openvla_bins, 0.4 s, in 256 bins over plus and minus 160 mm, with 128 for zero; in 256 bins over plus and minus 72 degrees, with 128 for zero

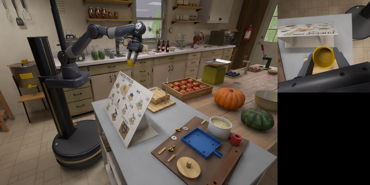R -53 -217 913, -28 95 16, -68 -31 66, 51. Base. Camera 541, -1 -90 -43

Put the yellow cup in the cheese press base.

127 129 126 128 128 128 112 155 155 124
